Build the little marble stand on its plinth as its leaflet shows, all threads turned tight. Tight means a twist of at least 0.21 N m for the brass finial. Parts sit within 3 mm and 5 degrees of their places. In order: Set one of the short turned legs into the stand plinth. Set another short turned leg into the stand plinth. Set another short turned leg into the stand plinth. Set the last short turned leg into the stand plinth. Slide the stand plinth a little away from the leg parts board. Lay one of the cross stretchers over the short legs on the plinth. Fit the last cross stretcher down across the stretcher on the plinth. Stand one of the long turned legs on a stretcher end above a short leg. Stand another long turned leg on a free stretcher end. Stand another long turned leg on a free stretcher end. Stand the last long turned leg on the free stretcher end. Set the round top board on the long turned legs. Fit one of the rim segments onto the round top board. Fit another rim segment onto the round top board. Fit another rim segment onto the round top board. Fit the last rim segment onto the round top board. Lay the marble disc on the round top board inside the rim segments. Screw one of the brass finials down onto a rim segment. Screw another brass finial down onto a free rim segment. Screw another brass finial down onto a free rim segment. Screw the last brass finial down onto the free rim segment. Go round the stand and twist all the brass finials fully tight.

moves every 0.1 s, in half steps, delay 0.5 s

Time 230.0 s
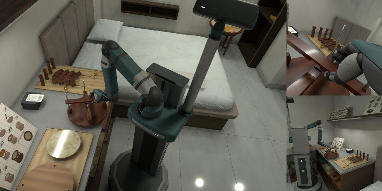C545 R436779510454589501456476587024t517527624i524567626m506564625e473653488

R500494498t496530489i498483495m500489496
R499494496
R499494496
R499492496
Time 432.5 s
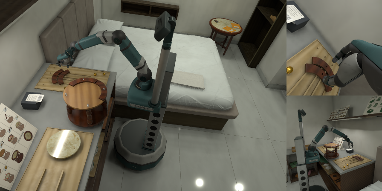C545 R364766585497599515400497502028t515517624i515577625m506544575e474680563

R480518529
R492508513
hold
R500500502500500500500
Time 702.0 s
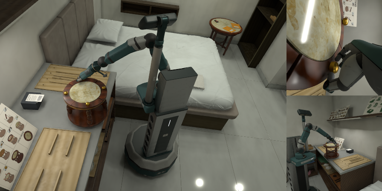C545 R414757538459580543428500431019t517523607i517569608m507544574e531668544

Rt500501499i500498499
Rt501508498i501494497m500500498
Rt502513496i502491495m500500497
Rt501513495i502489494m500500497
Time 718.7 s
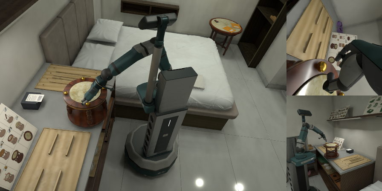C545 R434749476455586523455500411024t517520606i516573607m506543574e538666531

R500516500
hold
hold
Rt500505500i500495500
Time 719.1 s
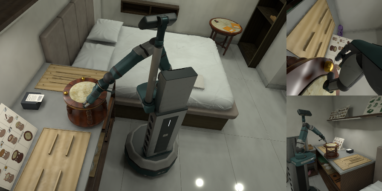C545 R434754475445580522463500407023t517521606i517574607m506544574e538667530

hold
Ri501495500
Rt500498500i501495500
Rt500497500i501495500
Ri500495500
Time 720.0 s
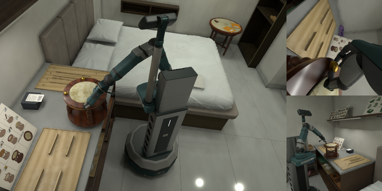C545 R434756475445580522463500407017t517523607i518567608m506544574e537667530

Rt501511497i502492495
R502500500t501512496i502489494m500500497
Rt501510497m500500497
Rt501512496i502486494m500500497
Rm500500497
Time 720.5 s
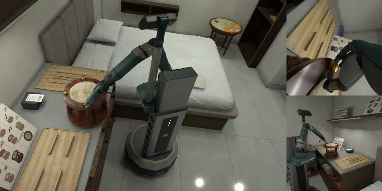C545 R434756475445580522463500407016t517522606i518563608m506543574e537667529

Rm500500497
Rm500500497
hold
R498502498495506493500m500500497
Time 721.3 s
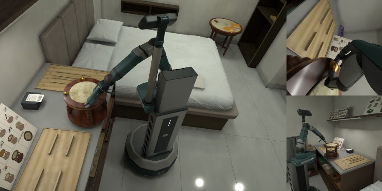C545 R434756476445580522463500407012t517527607i518563608m506544566e537667530

R498502500489522479500
R498502500487524482500
R498502500485526482500
R498502502485526482500
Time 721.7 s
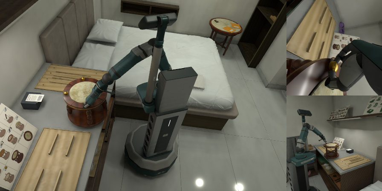C545 R435756476460589522451500413012t516526608i518563608m506544563e536668529

R496502503485528482500
R496504503483530482500
R498504502484530484500
R498502502484530484500
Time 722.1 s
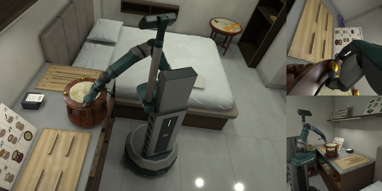C545 R435757475474594520439499421013t515526608i518563608m506545563e534669529

R499502504482532486500
R499504504480534487500t507512493i503487494
R499504504480534489500
R499504504480532489500
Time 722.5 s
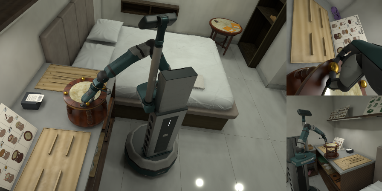C545 R435757475488599513424499434013t513526608i518563608m506545563e532669528

R499504504481532491500
R498504502479532491500
R498504502481530493500
R498504502487520496500
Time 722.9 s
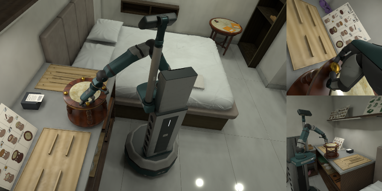C545 R436757475499600500412499453013t514526608i519564608m506545563e532670529

hold
hold
R500500500500500500500
Rt507511494
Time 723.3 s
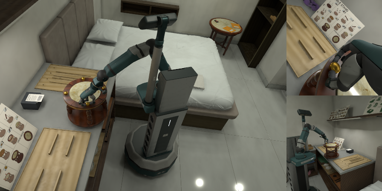C545 R436757475504599485404500473012t515527607i520564609m506545563e533669530

hold
hold
Rt504510496i500488494
R498502502t500504498i500495498
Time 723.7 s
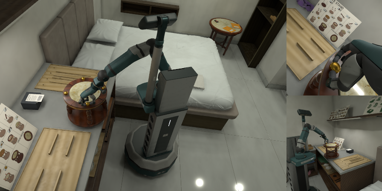C545 R436757474503598483403499476012t514527607i520564609m506545563e533669530

R499504504500502498500t496499500i501501500
Rt496496500i501503500
Rt496494501i501506500
Rt497492501i499511499m500499504
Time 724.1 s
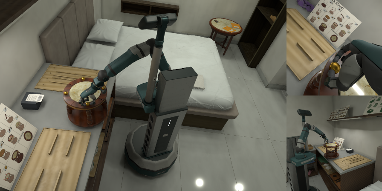C545 R436757474503598483403499476011t520528607i519563609m506545563e533669530

Rt498493500i497508499m500498507
Rt500498499i497504499m500498508
Rt501501499m500500506
Rm500501505
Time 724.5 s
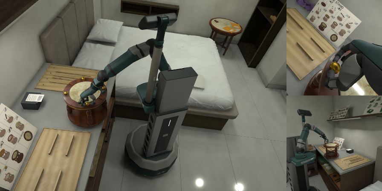C545 R436757475504598483403500477016t517524607i520566609m506545563e533669530

Rt501502500
hold
Rm500500501
Rt500499500i499501500
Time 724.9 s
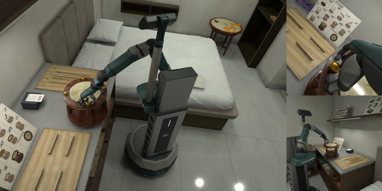C545 R436757475504598483403500477024t515519607i517574608m506543571e533669530

R500492500
R500484502i499500500
R503466504502498502500
R505450509504496501500
R516446530511486509500
R530454556520476515500
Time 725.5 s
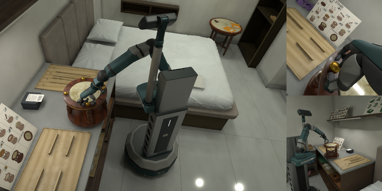C545 R436757475504598483403500477023t516520607i517574608m506543574e533669530

R538464574527468519500
R541474577531466520500
R541488579533466520500
R544500583535466519500
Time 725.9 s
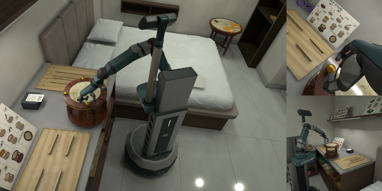C545 R436749476503599485403499475024t516520607i516574608m506543574e537666532

R544510583535468519500
R541516579535470517500
R534520570530474516500
R528520559526478513500
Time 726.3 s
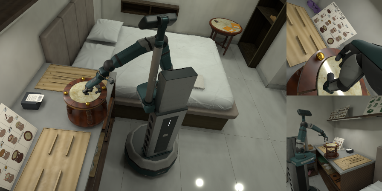C545 R444743492490599503412493453024t516520607i516574608m506543574e550661540

R520514544519486507500
R514508528513492504500
R506506517506496501500
R501502508
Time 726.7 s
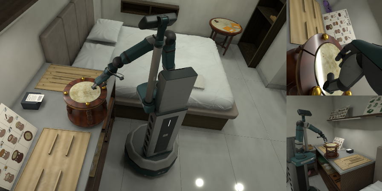C545 R452745508473594522426495433024t516520607i516574608m506543574e562659545

hold
R498500500500500500500
Rt500501500
R500502500500498502500
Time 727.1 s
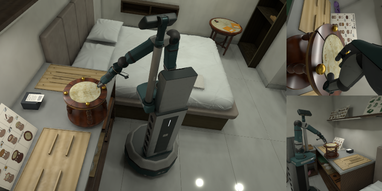C545 R455747516465589531433500425024t516520607i516574608m506543574e566659547

R502504500503496504500
R502512500505492507500
R502520500510488513500
R502526500512484515500
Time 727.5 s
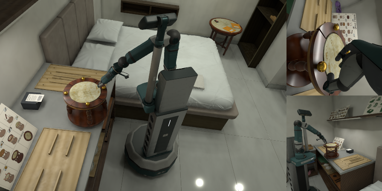C545 R455748517465588531433500425024t516520607i516574608m506543574e565659547

R502530498512486515500
R500530498507490509500
R500528500
R502516500
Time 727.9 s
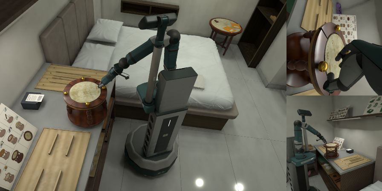C545 R455750517459585532438499422023t516520607i516574608m506543574e565659547

R502506500
hold
Rt501503500i501496500
Rt501505500i501495500
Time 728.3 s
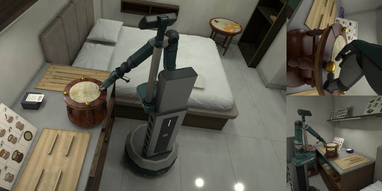C545 R455756517451580534444500417023t516520607i516574608m506543574e562659546

Ri501495500
Ri500495500
Rt499497500i500495500
Ri500495500
Ri501495500
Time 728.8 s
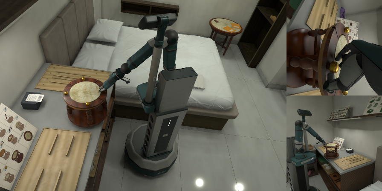C545 R455757517451580534444500417021t516522607i517572608m506543574e562659546

Rt500499500i501495500
Rt501503499i501497499
Rt501509497i501493496m500500497
Rt501515495i502488493
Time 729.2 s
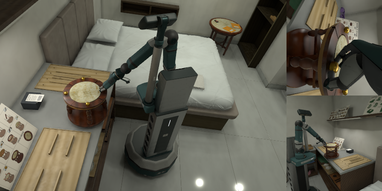C545 R455757517451580534444500417016t517523607i517566608m506543574e562659546

Rt501515495i502486492m500500497
Ri503484492m500500497
Rt501510496i502487494m500500497
Rt501509496i502488494m500500497
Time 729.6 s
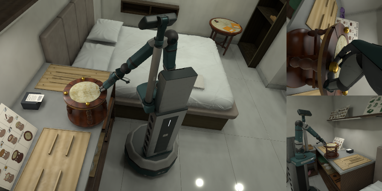C545 R455756517451580534444500417014t517524606i518563608m506543574e562659546

Rt501511495i503486492m500500497
Rt501512494i503484491m500500497
Rt502515493i504482490m500500497
R498500500495506495500m500500497
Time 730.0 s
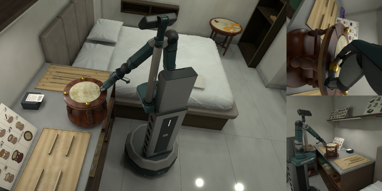C545 R455756517451580534444500417012t517527607i518564608m506544569e562659546

R496500501490512487500
R496502501488518484500m500501498
R498502500486520484500
R498502500484522484500
R498502500483522482500
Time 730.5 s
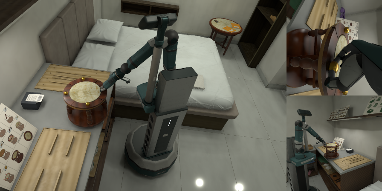C545 R455756517454582533442500419012t517527607i517564609m506544564e562659546

R498502502484524484500
R498502502484526484500
R498502502482528484500
R498502502482528486500
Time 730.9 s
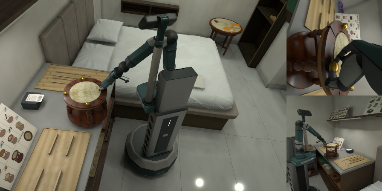C545 R456757517466589530432500426012t515527608i518563608m506545563e560659545

R499504504480530489500t504516491i503483491
R499504504480530489500
R499504504480532489500
R499504506480532489500
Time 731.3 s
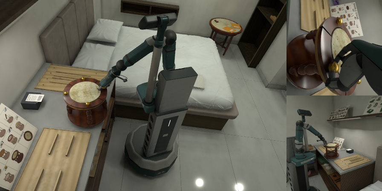C545 R456757517482595524420500439012t515526608i518563608m506545563e558659545

R499504506479534491500
R501504506479534491500
R501504506479534493500
R501504506477534495500
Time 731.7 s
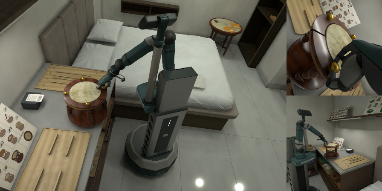C545 R456757516493599512410499457012t513527608i518563608m506545563e557659545

R501504506477534495500t508516491i502484492
R501504506479532495500
R501504506485522496500
hold
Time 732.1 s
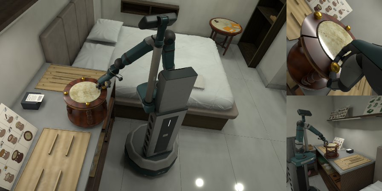C545 R456757516500600497402499479012t512527608i518564608m506545563e557659545

hold
hold
R500500500500500500500
hold
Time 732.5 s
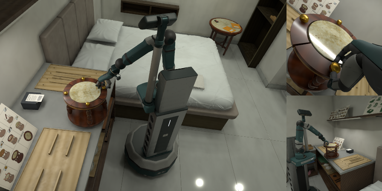C545 R456757515500599483400499499012t514527607i517564608m506545563e558659545

hold
R500500502
Rt502511495i502488495
R501500506500502498500t501503499i501496499
R501502508t500499500i500501500
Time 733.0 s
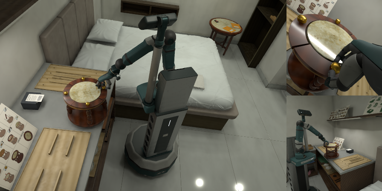C545 R456757515499598482400499499012t516527607i517564608m506545563e558659545

Rt499496501i499503500
R501502506500502498500t499494501i499507500m500500501
R500500502t498493499i499510499m500499505
Rt499495499i499507499m500498507
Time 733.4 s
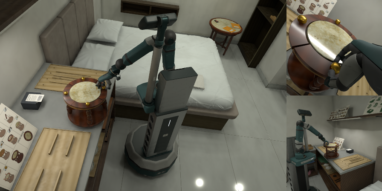C545 R456757515499598482400499499012t518527607i518564608m506545563e558659545

Rt500499498m500499507
Rt500499499i500501500m500500506
R500494500m500501504
R500486500t499500500m500501503
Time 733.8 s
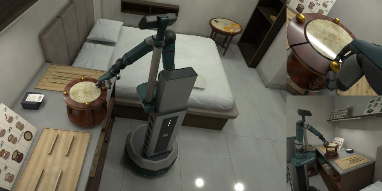C545 R457758516500598482400500501021t517522608i517570608m506544564e558659546

R498468500t500501500
R494450503502498500500t500501500m500500501
R476440513511488505500
R449442525521478509500
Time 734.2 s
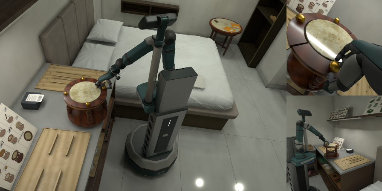C545 R456757516500598482400500501024t516519606i517574607m506543572e558659546

R428460534530470512500
R419480541534466512500
R417498544536464513500
R417510544536464513500
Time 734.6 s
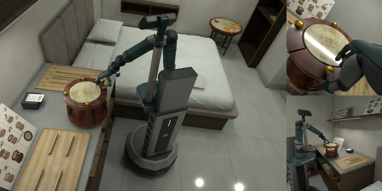C545 R454748517499599485400499497024t516520606i517574608m506544574e561659546

R419516541538464513500
R423518543536466513500
R432518537534470512500
R442516532530474510500
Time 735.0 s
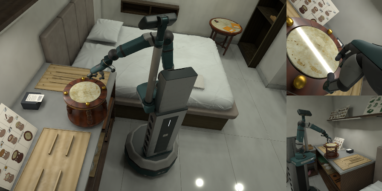C545 R438743525492599508404494473024t516520606i517574608m506544574e551661545

R457512524521482507500
R472508516513488504500
R487504510506494503500
hold
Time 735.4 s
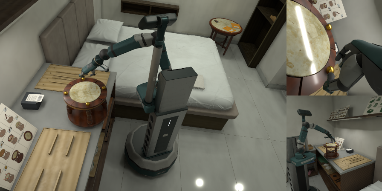C545 R422746534479593529414497449024t516520606i517574608m506544574e538665545

hold
hold
R500502500502498502500t500499500i500499500
R500506500505494503500t500502500i500497499m500500499
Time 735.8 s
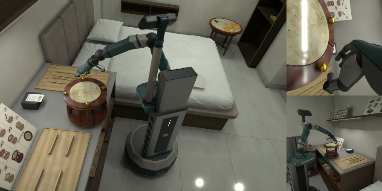C545 R414748538473589537419500441024t516520606i517574608m506544574e532667545

R502514498509490507500t500499500i499500500m500500501
R502522498512486511500t500502500i500498500m500500499
R502528498514486512500t500500501i500501500m500500501
R502530498514486510500t500501500
R502528500509492507500t500499500i500501500
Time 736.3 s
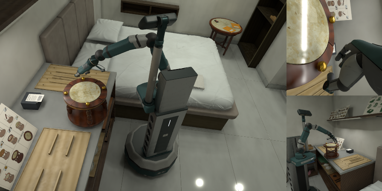C545 R414748538471588538420500440024t516520606i517574608m506544574e532667545

R502524500
R502516500t500499500
R500506498500500500500
hold
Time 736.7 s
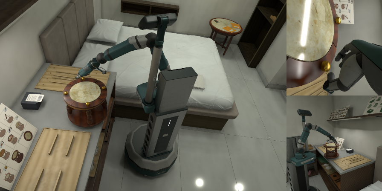C545 R414753538461582542426500433022t516521607i517573607m506544574e532667545

Rt501505500i501495500
hold
hold
Rt500503500i500495500
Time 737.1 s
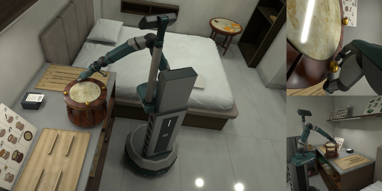C545 R414757538459580543428500431023t516520606i517573607m506544575e531668545

Rt500497500
Ri500496501
Ri501495501
Ri501495500
